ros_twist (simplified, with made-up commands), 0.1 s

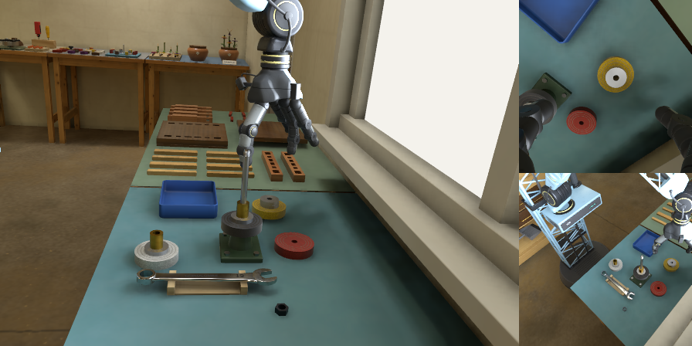R 768 143 165, 3 -5 -100, 75 66 0, 127, tips 0 -77 176, 30 124 157, 0 74 178, -30 121 161. Camera 617 -749 441, 14 93 -34, 99 -12 8

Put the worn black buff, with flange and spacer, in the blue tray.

twist: {linear: {x: -0.075, y: -0.156, z: 0.166}, angular: {x: -0.26, y: -0.31, z: 0.09}}
gripper: {position: 0.113}
thumb: {thumb_x: 0.000, thumb_y: 0.020, thumb_z: 0.000}
index: {index_x: 0.000, index_y: 0.000, index_z: 0.000}
middle: {middle_x: 0.000, middle_y: -0.031, middle_z: -0.002}
ring: {ring_x: 0.000, ring_y: 0.000, ring_z: 0.000}
